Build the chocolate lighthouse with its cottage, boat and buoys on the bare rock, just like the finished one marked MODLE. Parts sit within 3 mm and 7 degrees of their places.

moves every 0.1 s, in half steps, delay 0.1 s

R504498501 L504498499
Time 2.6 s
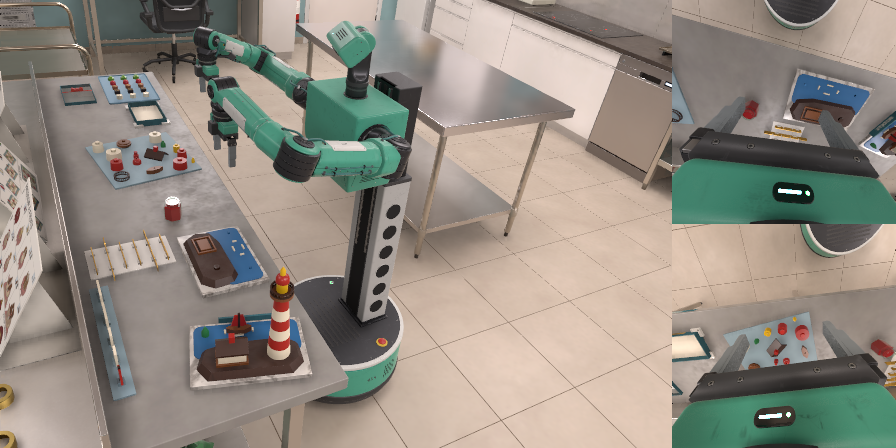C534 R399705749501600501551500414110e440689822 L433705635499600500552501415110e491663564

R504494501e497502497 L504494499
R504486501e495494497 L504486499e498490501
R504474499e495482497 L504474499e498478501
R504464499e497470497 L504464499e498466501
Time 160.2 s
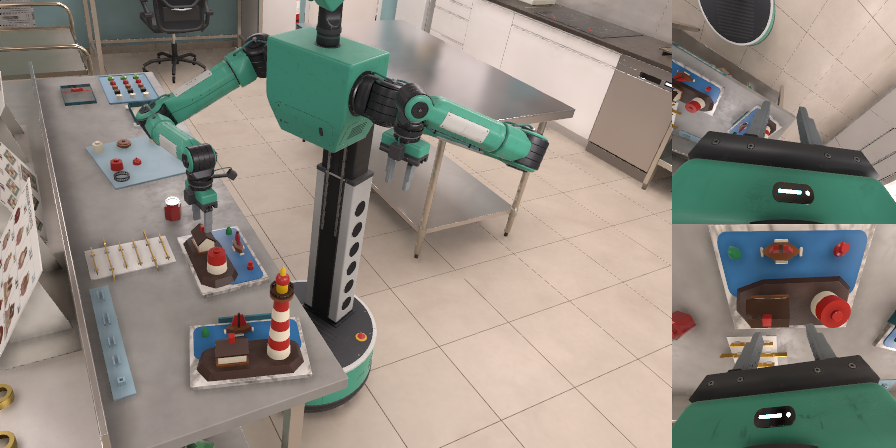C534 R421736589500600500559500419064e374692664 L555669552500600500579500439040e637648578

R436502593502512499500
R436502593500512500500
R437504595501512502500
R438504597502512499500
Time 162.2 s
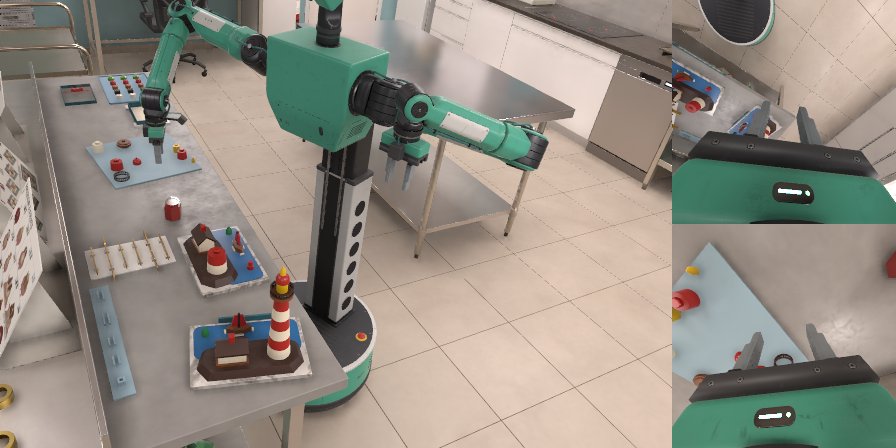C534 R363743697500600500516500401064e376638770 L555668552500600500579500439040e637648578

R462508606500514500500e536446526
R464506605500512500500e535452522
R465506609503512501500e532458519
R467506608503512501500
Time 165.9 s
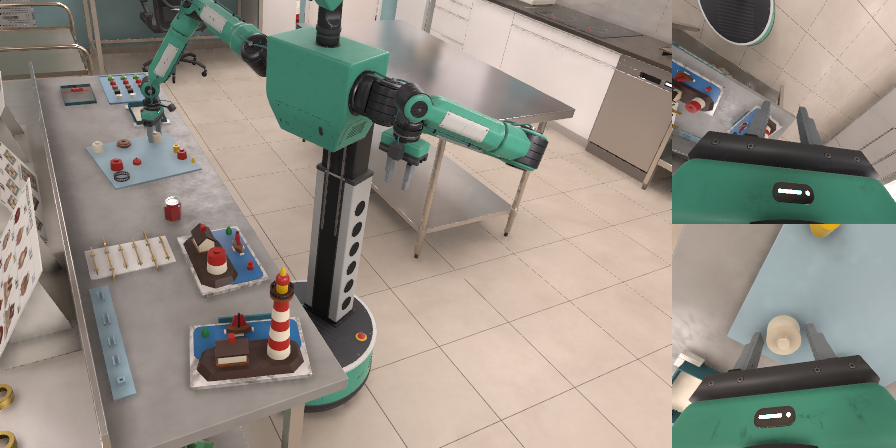C534 R338763773500600500485500401064e386630780 L555668552500600500579500439040e637648577

R502498499500500500460
R502498499500500500460
R503498501500500500460
R503500501500500500490
R503500501500500500490
R503500501500498500490
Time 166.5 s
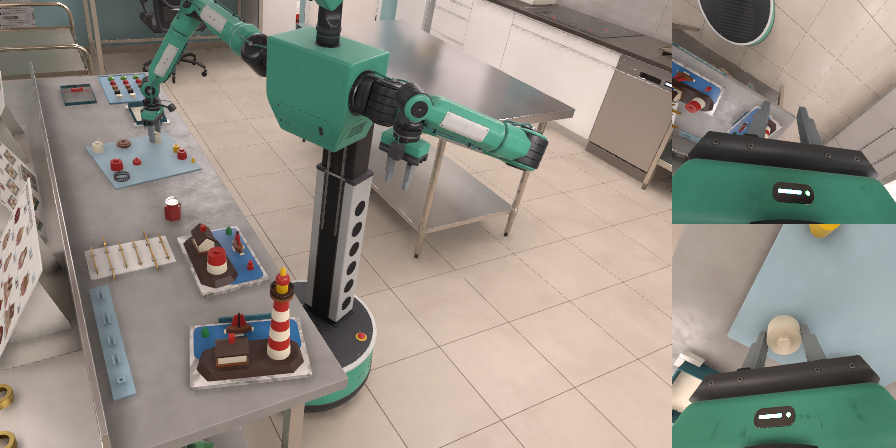C534 R338763773500600500485500401047e386630780 L555668552500600500579500439040e637648577

hold
R503498501500500500500
hold
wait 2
R502478499
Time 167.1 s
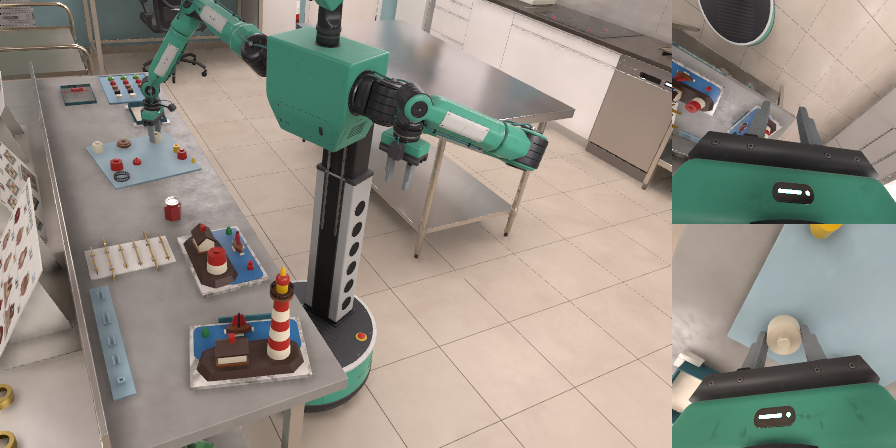C534 R338763773500600500485500401047e386630780 L555668552500600500579500439040e637648577

R504460492
R510458473500498500500
R517468450500494500500
R524472428500490500500
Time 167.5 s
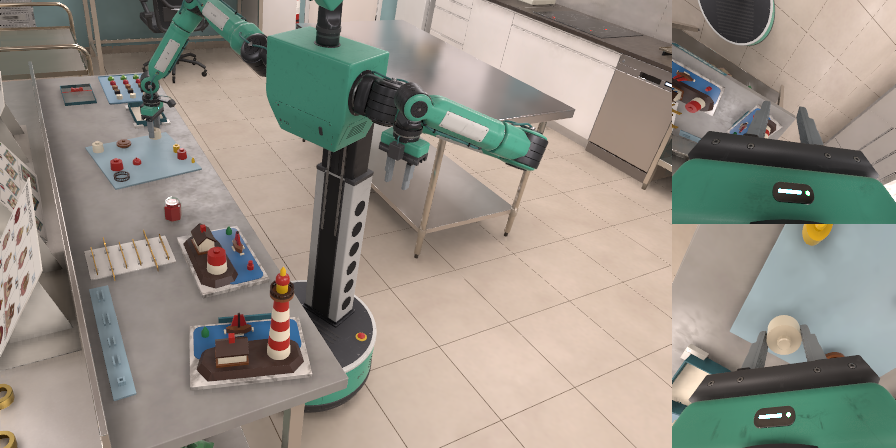C534 R339757770500600500486500401047e389626781 L555668552500600500579500439040e636648577

R531474409500490500500e503482497
R532472401500490500500
R533472398498488501500
R534472400498488501500
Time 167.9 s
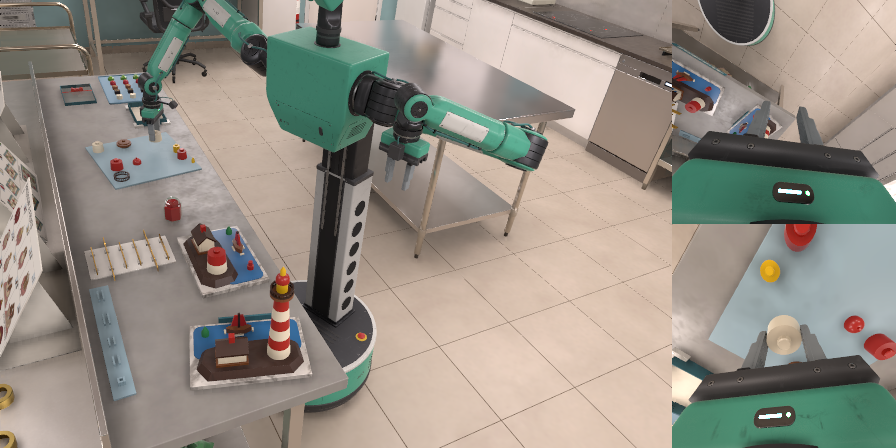C534 R344752751500600500494500400047e389621780 L555668552500600500579500439040e636648577

R534472400498488501500
R533472398500488500500
R534474400500488500500
R536476399497488499500
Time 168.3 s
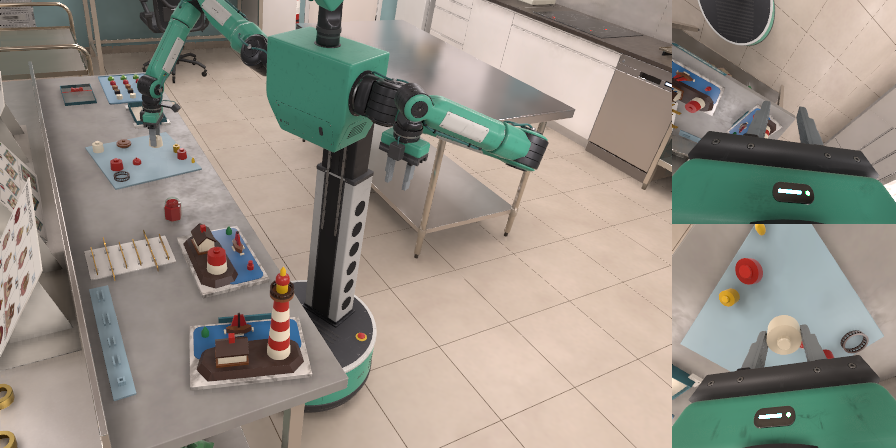C534 R351746729499600500503500400047e387622778 L555668552500600500579500439040e636648577

R538478401497490499500
R543482401500488500500
R543484401500488500500
R543486401498488501500
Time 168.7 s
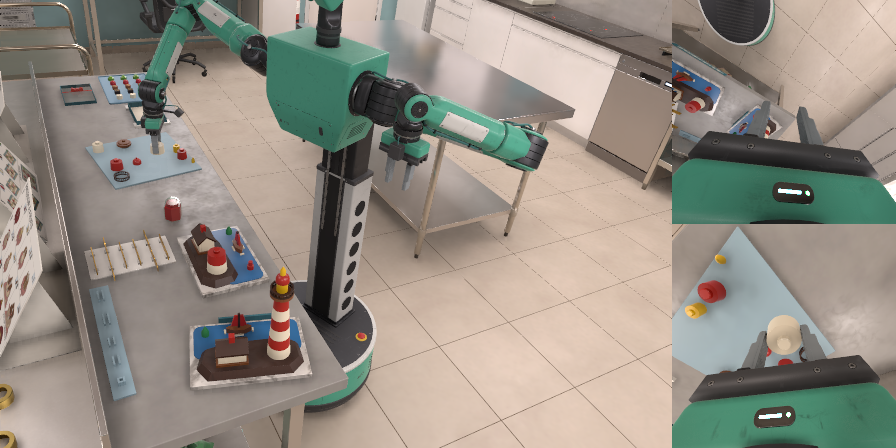C534 R359742706500600500512500401047e381629775 L555668552500600500579500439040e637648577

R547488400498488501500
R547488402500488500500
R550490403500488500500
R550490403500488500500
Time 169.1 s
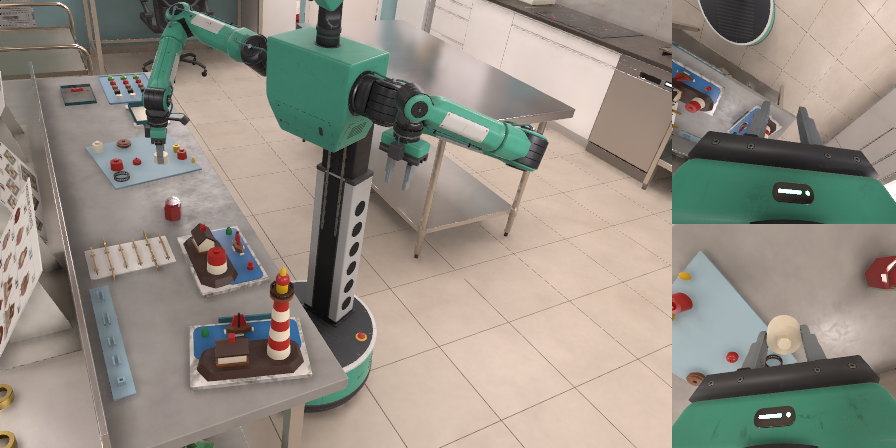C534 R369739684500600500521500402047e373644767 L555668552500600500579500439040e637649577

R549490401500488500500e460586425
R547490402498488501500
R547490402498488501500
R550492403500488500500
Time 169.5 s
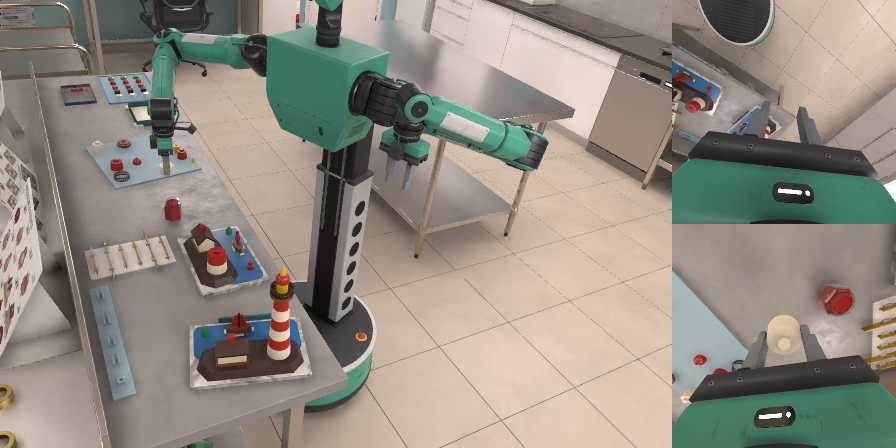C534 R379738662500600500530500405047e364663751 L555668552500600500579500439040e637648578

R550490403500488500500
R550490403498488501500
R550490403498488501500
R552490404500488500500
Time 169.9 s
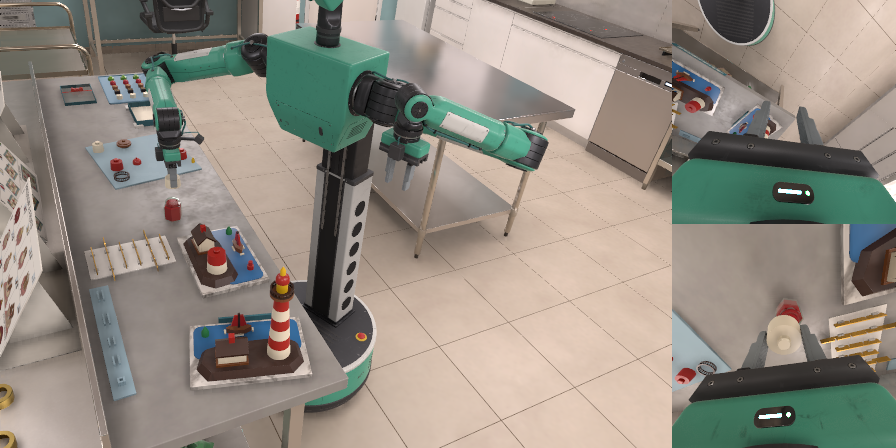C534 R389736640500600500538500408047e360679728 L555668552500600500579500439040e637648578

R554490408500488500500
R558492409498488501500
R560492408498488501500
R561492410497488499500
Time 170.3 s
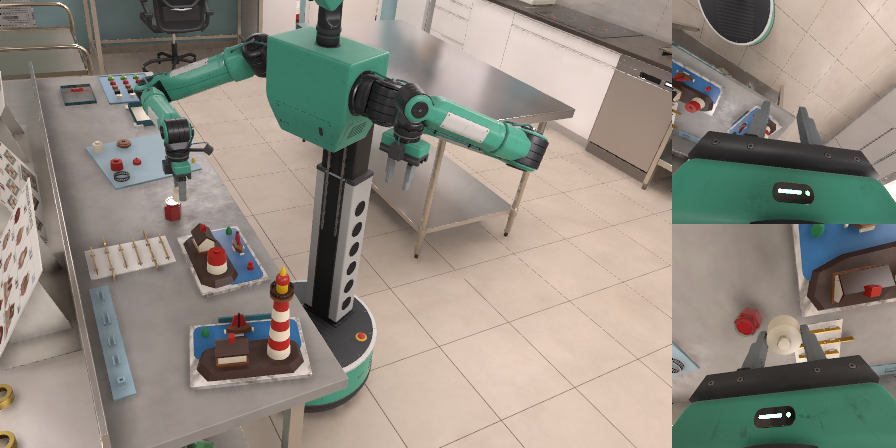C534 R401735619500600500547500412047e362688702 L555669552500600500579500439040e637648578

R559494413499488498500
R563494411500488500500
R564496413498488501500
R564498415498488501500
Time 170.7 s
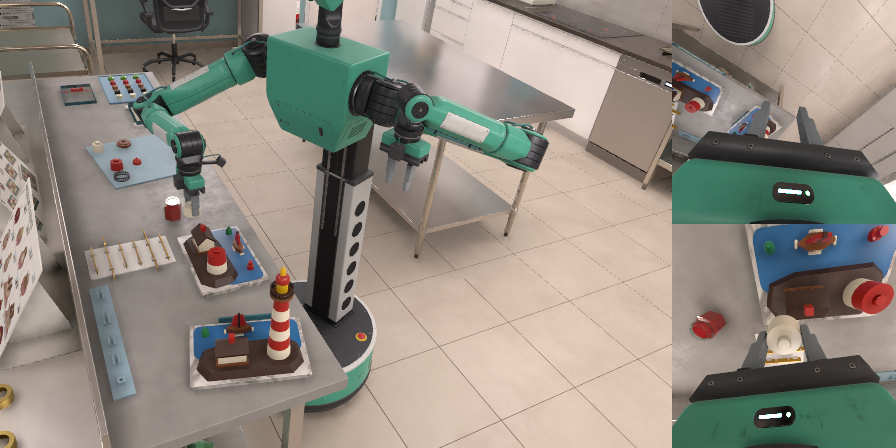C534 R414734598500600500555500416047e368692677 L555669552500600500579500439040e637648578

R562496416498488501500
R561496416498488501500
R558498421497488499500
R550502437497490499500
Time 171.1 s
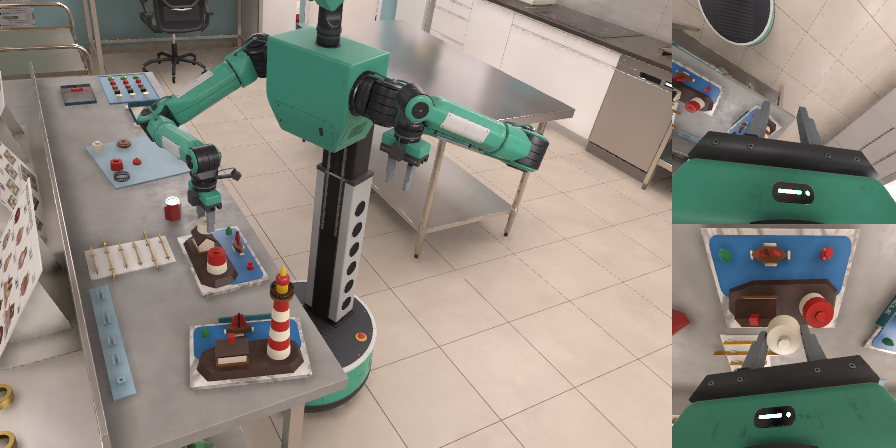C534 R428734579500600500562500422047e378691656 L555669552500600500579500439040e637648578

R536506456498494501500e540502455
R518514477
R506520494
R501512502
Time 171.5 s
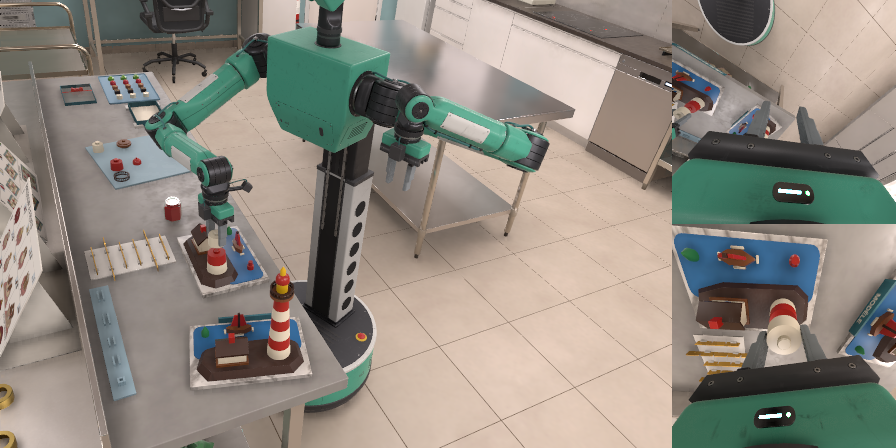C534 R436736568500600500566500425047e387691645 L555669552500600500579500439040e637648578

hold
hold
hold
hold
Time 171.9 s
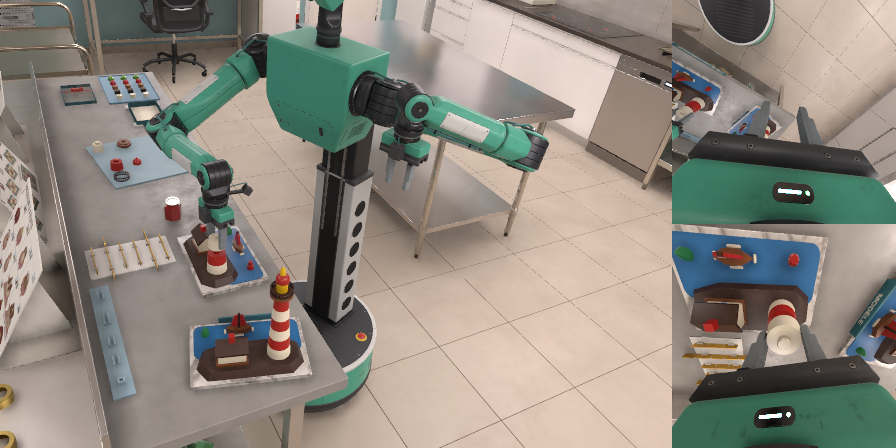C534 R436738567500600499566500425047e387692645 L555669552500600500579500439040e637648578

hold
R497498505
hold
hold
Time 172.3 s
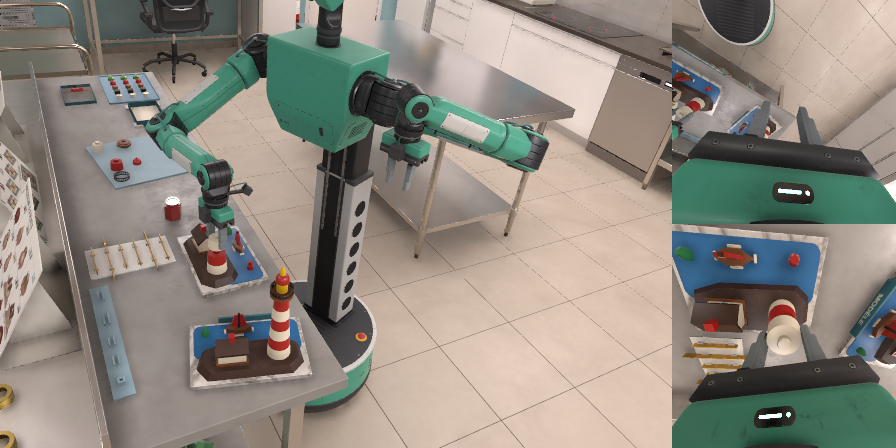C534 R436738568500600499566500425047e387692645 L555669552500600500579500439040e637648578

R499498504
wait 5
R499506503502498499500
R497514503
R499518504
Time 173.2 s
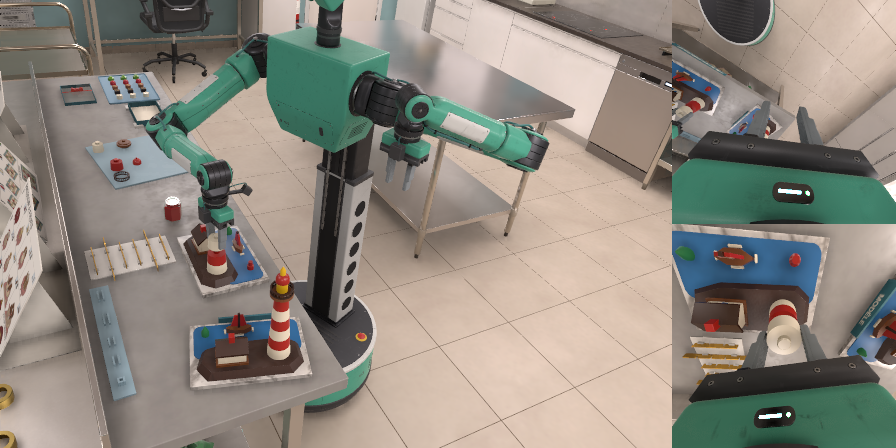C534 R436738568500600500566500425047e387692646 L555669552500600500579500439040e637648578

R499516504
R499514503
R499512503
hold
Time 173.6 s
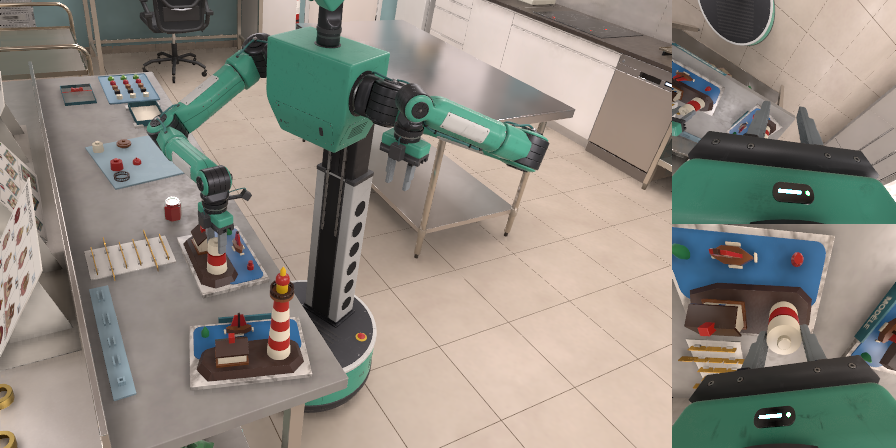C534 R435743568500600500567500425047e387693646 L555669552500600500579500439040e637648578

R501500502
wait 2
R499500503
hold
R499500503500502500513
hold
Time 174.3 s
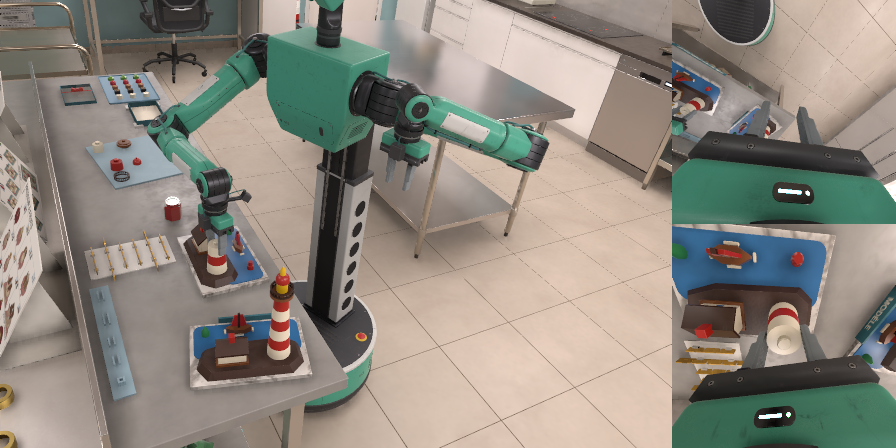C534 R436743568500600500567500426047e388694646 L555669552500600500579500439040e637648578

hold
hold
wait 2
R499476504
R497452505
